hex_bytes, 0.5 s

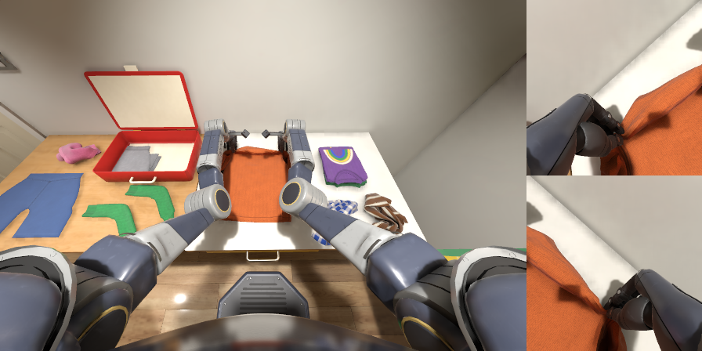R 89 631 602, 1 100 -6, -9 6 99, 0, tips 14 45 124, 22 51 126, 4 52 126, -12 47 122, -27 49 109. L -145 629 604, 0 100 -5, -9 -5 -100, 0, tips 14 -41 125, 22 -51 126, 3 -51 126, -12 -47 121, -28 -49 110. Base. Head 0 54. Camera 1430, 0 82 58, 100 0 0

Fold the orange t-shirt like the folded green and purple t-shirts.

80D75C8C07828107FDFFF8008008008008008008008008008008008008008008008098A38C48597FC800FFF800800800800800800800800800800800800800800800800800800800800
